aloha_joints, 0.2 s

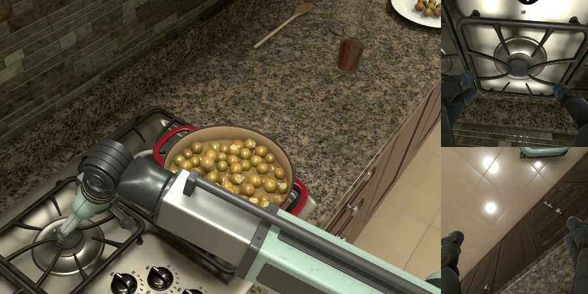R joints 14 109 152 0 -109 -104, 573 -303 225, 0 0 -100, 0 100 0, 126, tips 0 -75 146, 12 74 147, -12 74 147. L joints 58 100 120 9 -78 -103, 408 683 153, 33 25 -91, -71 71 -6, 99, tips 0 59 145, 12 -58 146, -12 -57 147. Torso joints 685. Camera -240 567 981, 69 -14 -71, -14 -99 5
[1.019, 1.751, 0.120, 0.151, -1.356, -1.795, 0.79, 0.000, 0.059, 0.145, 0.012, -0.058, 0.146, -0.012, -0.057, 0.147, 0.250, 1.909, 0.152, 0.000, -1.909, -1.821, 1.00, 0.000, -0.075, 0.146, 0.012, 0.074, 0.147, -0.012, 0.074, 0.147, 0.685]

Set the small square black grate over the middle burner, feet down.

done
